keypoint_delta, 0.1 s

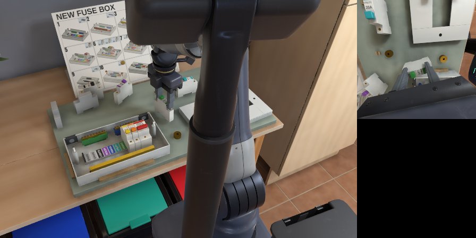R -24 708 814, 0 100 0, 66 0 -75, 44. Camera 806, 2 70 72, 100 -3 0

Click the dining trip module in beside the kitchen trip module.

R493454491500499487498499514
